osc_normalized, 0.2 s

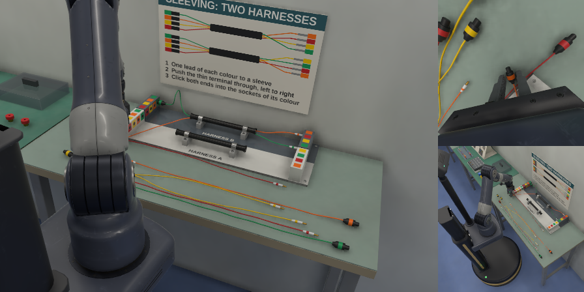R 420 271 16, 0 1 -100, 48 88 1, 25. Base. Camera -381 -430 691, 76 34 -55, 44 -89 6

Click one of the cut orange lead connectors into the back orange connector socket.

[0.003, -0.001, 0.000, 0.000, 0.000, 0.000, 0.99, 0.000, 0.000, 0.000]
